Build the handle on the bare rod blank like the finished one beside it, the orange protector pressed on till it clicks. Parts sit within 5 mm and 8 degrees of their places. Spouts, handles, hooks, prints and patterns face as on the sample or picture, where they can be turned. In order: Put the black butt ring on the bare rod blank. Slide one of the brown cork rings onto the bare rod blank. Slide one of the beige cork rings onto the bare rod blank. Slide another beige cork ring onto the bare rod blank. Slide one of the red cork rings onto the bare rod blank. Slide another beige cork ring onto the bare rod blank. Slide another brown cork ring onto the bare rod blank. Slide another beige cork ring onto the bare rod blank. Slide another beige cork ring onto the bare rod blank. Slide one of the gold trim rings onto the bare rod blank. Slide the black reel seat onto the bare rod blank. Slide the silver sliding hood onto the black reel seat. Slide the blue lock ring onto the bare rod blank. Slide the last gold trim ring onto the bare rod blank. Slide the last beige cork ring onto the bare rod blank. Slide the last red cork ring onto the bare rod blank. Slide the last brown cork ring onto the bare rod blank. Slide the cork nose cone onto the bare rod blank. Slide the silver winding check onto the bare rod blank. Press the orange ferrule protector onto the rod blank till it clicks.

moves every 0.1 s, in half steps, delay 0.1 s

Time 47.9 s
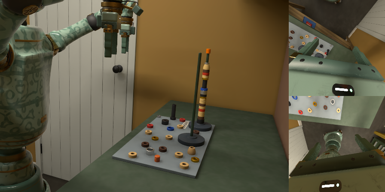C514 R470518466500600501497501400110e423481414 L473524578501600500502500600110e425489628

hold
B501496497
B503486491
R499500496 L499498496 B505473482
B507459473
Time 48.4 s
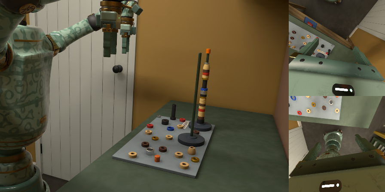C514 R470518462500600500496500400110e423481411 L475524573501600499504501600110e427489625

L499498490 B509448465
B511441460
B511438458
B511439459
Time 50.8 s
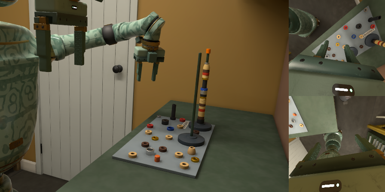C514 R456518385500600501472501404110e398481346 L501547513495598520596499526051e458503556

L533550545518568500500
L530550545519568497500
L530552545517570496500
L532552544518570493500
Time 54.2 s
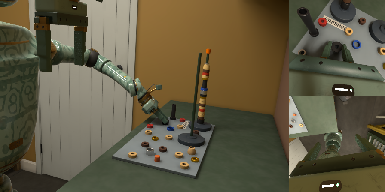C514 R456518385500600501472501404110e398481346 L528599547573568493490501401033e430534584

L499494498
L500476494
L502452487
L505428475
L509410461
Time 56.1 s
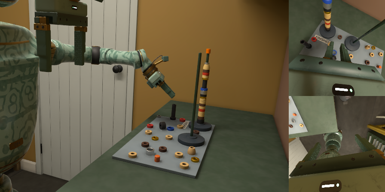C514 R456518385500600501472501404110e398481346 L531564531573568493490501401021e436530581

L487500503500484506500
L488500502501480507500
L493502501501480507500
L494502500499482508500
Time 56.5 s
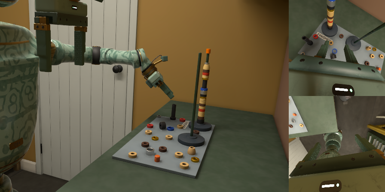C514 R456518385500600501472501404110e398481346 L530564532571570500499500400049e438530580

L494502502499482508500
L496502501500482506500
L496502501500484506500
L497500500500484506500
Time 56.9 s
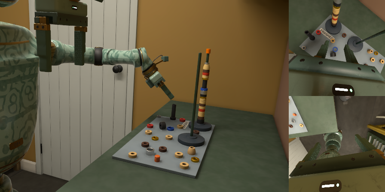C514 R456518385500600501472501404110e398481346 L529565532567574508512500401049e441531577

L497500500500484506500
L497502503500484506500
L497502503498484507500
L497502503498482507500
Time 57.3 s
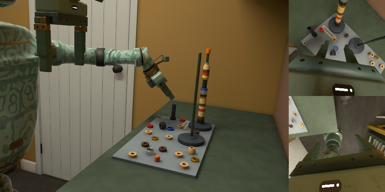C514 R456518385500600501472501404110e398481346 L528565532562577515524500403049e444531575

L497502500498482507500
L497502500498482507500
L497502503498482507500
L497502503498480507500
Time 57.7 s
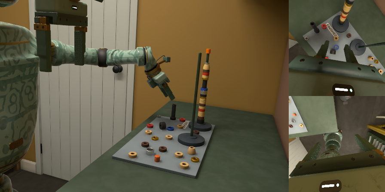C514 R456518385500600501472501404110e398481346 L528566532555580522537500407049e448532571

L497502503498480507500
L497502500497480505500
L496502501495478507500
L497502503495478507500
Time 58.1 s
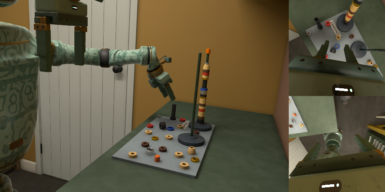C514 R456518385500600501472501404110e398481346 L528567533549583527549500413049e451531568

L497502503495476507500
L496504501495476507500
L496504501494474508500
L497502503494474508500
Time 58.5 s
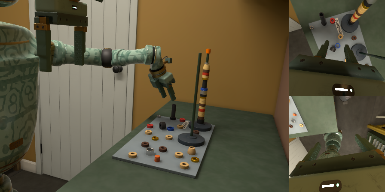C514 R456518385500600501472501404110e398481346 L527568533538587532564499424049e455531564

L497502503494472508500
L496504501492472506500
L496504501491470508500
L496504501491470508500
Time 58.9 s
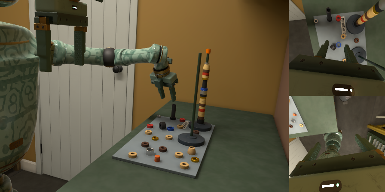C514 R456518385500600501472501404110e398481346 L526568533528590533577499436049e457530561

L496504501490470506500
L496504501488468505500
L496504501490466506500
L496504501488466505500
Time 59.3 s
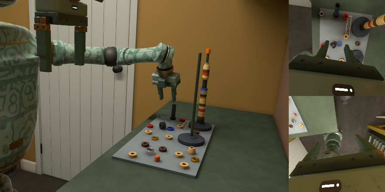C514 R456518385500600501472501404110e398481346 L526570534515594531591499458049e460528557

L496504501487464503500
L494506502487464503500
L494506502487464503500
L494506500486464502500
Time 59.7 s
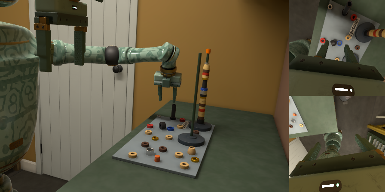C514 R456518385500600501472501404110e398481346 L525571534506596526598499480049e460527556

L494506500484460500500
L494506500484460500500
L494506500486460499500
L494506500485460497500
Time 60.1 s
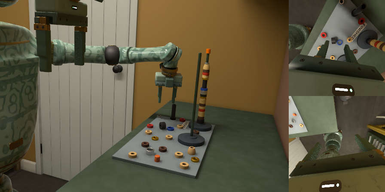C514 R456518385500600501472501404110e398481346 L524573534499599516600499508049e460527557

L494506500483458496500
L494506500485456494500
L493508498485456494500
L493508498484456493500
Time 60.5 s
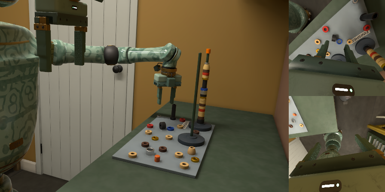C514 R456518385500600501472501404110e398481346 L523574534499600504593499537049e458527560

L493508498484454490500
L495508497485452489500
L495510497487452488500
L495510497486450486500
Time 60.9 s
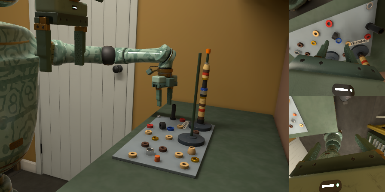C514 R456518385500600501472501404110e398481346 L522576533506600494575499566049e453528566

L495510497487450485500
L496510495489448483500
L496512495490446482500
L496514495492446481500
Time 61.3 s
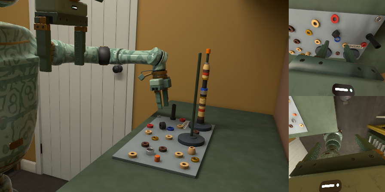C514 R456518385500600501472501404110e398481346 L521578532521597490546499589049e447529572

L498514494495442478500
L498516494496440477500
L498518494499438477500
L499522496502440477500
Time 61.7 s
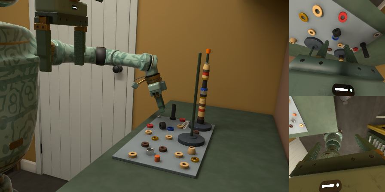C514 R456518385500600501472501404110e398481346 L521582531538592498506499600049e443530576

L500524494503444479500e517506486
L500528494503456482500
L500524497502468487500
L499516498
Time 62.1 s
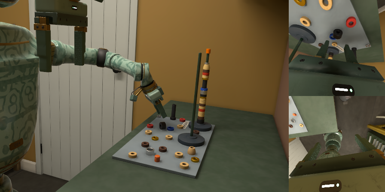C514 R456518384500600501472501404110e398481346 L521587530549586517468500595049e446532573

L498506501
hold
L498500501500500500500
hold
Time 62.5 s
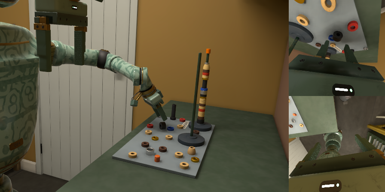C514 R456518385500600501472501404110e398481346 L521589530550584521461500592049e447533572

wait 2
L499506498500502500500
L499516498500506500500
L499524498500508500500
L499526498500508500500
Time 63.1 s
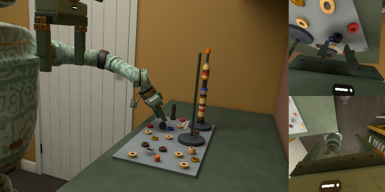C514 R456518385500600501472501404110e398481346 L521591530550584519464500593049e447534572

L499528498
L499528498500502500500
L497526500
L497520500500502500472
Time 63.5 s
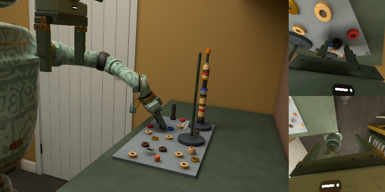C514 R456518385500600501472501404110e398481346 L521597530550584518467500594049e446536572

L500510500
L500504500
hold
L500500500
L500484500
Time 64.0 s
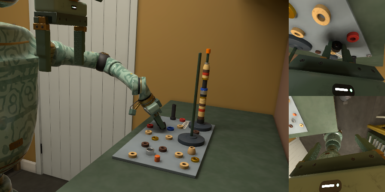C514 R456518385500600501472501404110e398481346 L521599530551584518467500594031e446537572

L500460500
L499430498498508504500
L499412496498518507500
L502418493497534515500
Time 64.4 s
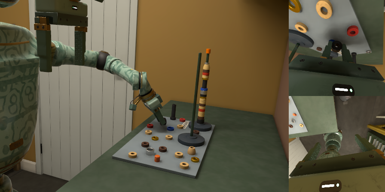C514 R456518385500600501472501404110e398481346 L521592529550585516469500595031e446534573

L502436490497548521500
L505446490499554524500
L507448489501556526500
L507452489502556524500
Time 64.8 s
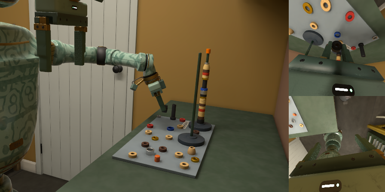C514 R456518385500600501472501404110e398481346 L522577528541591501499499600031e445529574

L507454489505558525500
L508454488508556522500
L508454488511556522500
L508456488514556520500
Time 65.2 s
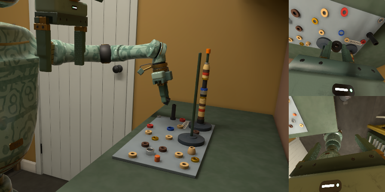C514 R456518385500600500472501404110e398481346 L523568525522597491539499592031e451526569

L508458488517556520500
L511458488518556519500
L511456488519556516500
L511458488522554513500
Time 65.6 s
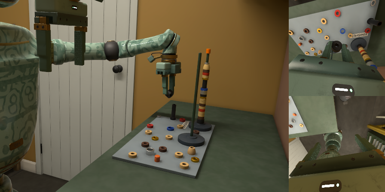C514 R456518385500600500472501404110e398481346 L526558523503600498576499565031e462519553

L511458488523554512500
L512458487523556509500
L513458484524556506500
L511458485525556505500e510460450
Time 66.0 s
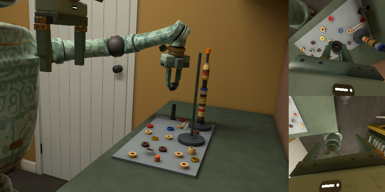C514 R456518385500600500472501404110e398481346 L528550520497599511594499535031e466515543

L511458485525556502500e506458461
L511456485526554499500e501466470
L513460484524554498500e500476479
L514456483525554495500e495480491
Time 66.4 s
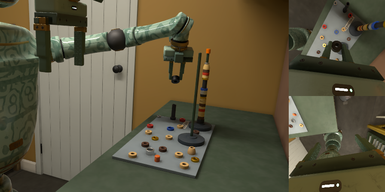C514 R456518384500600501472501404110e398481346 L530542517503595530600499494031e468508534

L511460483525556492500e494482502
L510458481523556491500
L510456481522556489500
L510460481520556486500
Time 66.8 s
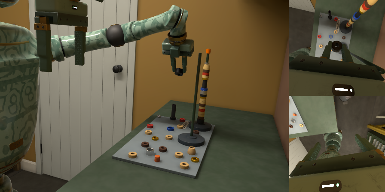C514 R457518384500600501472501404110e398481346 L533533513522588542590499456031e467503533

L511460483518554485500
L511458483517554483500
L510458481516556481500
L509458479513556478500
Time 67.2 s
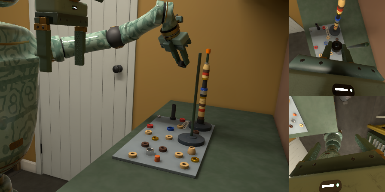C514 R456518384500600501472501404110e398481346 L536525509547579540565499424031e466506539

L509460479512554477500
L510458481509554477500
L510458481508556478500
L510458481505556478500
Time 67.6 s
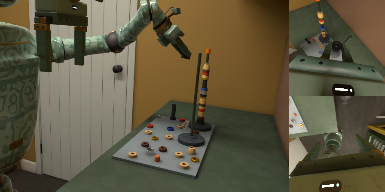C514 R456518384500600501472501404110e398481346 L538516505572566523531499405031e464512547

L510462481503550479500
L508466485501540483500
L509472489500528487500
L506484495499514493500
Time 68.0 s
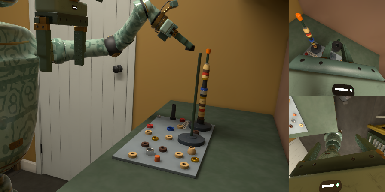C514 R456518385500600501472501404110e398481346 L540508501584555497496500400031e461516554

hold
hold
hold
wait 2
L516502497
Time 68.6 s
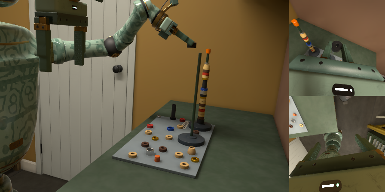C514 R456518385500600501472501404110e398481346 L541506501585552491490500401031e461517555

L533504496500500503500
L541510496
L536512496500500503500
L520514499
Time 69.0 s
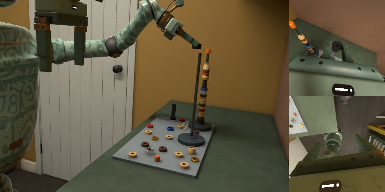C514 R456518384500600501472501404110e398481346 L547507500584553491490500401031e463517552

L508512501
L501512502
L498512501
L497508500
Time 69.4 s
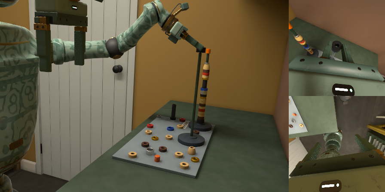C514 R456518385500600501472501404110e398481346 L550510500584554491490500401031e463518551

hold
hold
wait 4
L498498501
hold
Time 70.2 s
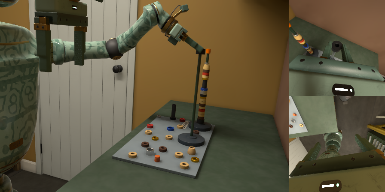C514 R456518385500600501472501404110e398481346 L550511500584554491490500401031e463519551

hold
L498510501
L498524501
L498550501
L500570500
L500592500
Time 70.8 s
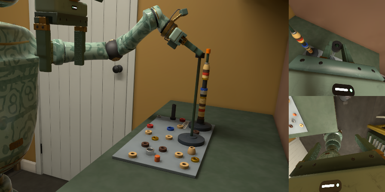C514 R456518384500600501472501404110e398481346 L550517500584554491490500401031e462521553

L498604501
L498610501
L500612500
L500610500
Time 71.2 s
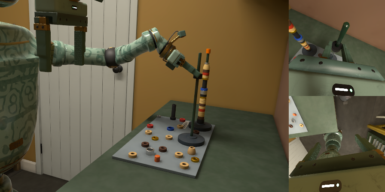C514 R456518384500600501472501404110e398481346 L550537500584554491490500401031e460531557

L498610501
L498610501
L500610500
L500610500
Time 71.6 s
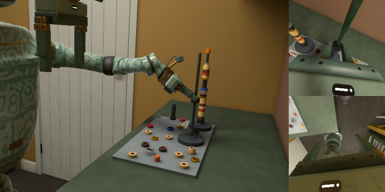C514 R456518385500600501472501404110e398481346 L550560500584554491490500401031e457540558

L500608500
L498604501
L498592501
L500566500
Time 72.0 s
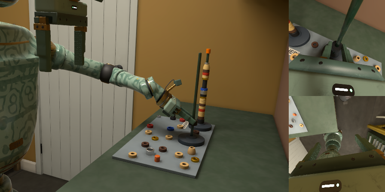C514 R456518385500600501472501404110e398481346 L550583500584554492490500401031e455549557

L500540500
L501518502
hold
hold
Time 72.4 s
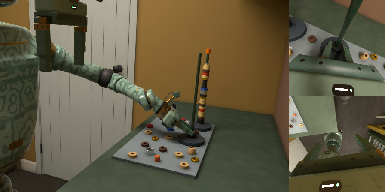C514 R456518384500600501472501404110e398481346 L550593500584553491489501401031e454553555

hold
L498502501500500503518
L498498501
hold
L496494498
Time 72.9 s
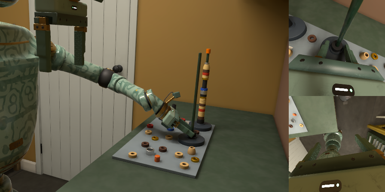C514 R456518385500600501472501404110e398481346 L550593500584554491489501401049e454553555

L475490495
L454486489500500503500
L436486470501500507500
L423488450502500512500
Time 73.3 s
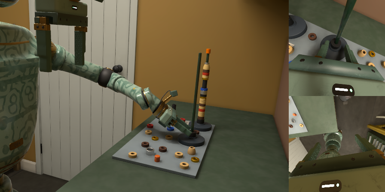C514 R456518385500600501472501404110e398481346 L546591499583554491489500401049e453553557

L420488434503500513500
L422490427502500514500
L428494424500500513500
L435498429500500513500
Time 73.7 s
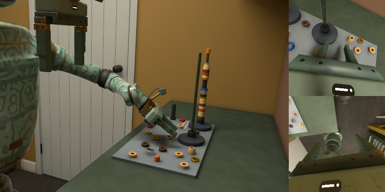C514 R456518384500600501472501404110e398481346 L528589485578562492489501401049e455555553

L448504445502500512500
L465506462
L483506480500500503500
hold
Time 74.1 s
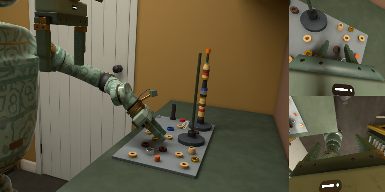C514 R456518384500600501472501404110e398481346 L519590475574567493489501401049e456558547

hold
hold
hold
L504510499
L510524499
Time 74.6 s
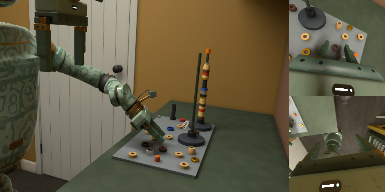C514 R456518384500600501472501404110e398481346 L519591474574567492489500401049e456558546

L510536499501500502500
L506536500
L501530502500500500500
L498522501
